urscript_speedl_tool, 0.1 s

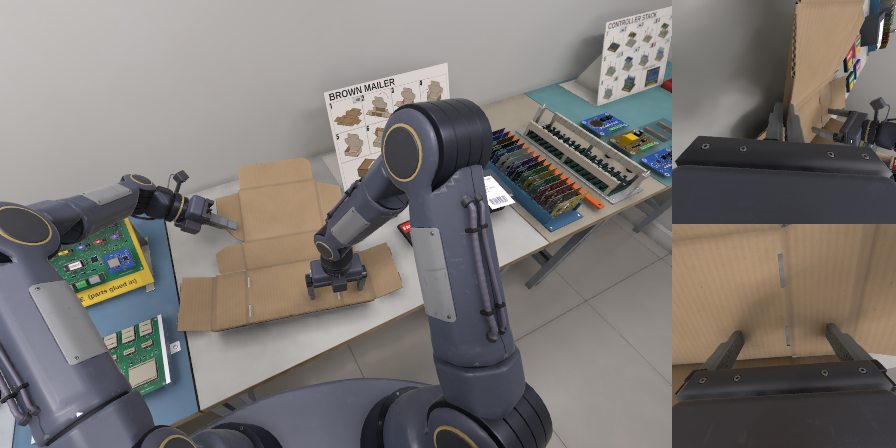R 1 730 363, 0 100 0, 98 0 20, 110. L -268 655 505, 74 66 13, 68 -71 -19, 2. Base. Head -10 52. Camera 1545, 0 79 62, 100 0 0

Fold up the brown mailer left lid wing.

speedl(in_tool([0.000, -0.003, 0.000, 0.00, 0.00, 0.00]), a=5) # right
rq_move(0) # right
speedl(in_tool([-0.098, 0.098, -0.040, 0.21, 0.52, 0.76]), a=5) # left
rq_move(255) # left
set_base([0.000, 0.000, 0.00])
set_head([0.00, 0.00])
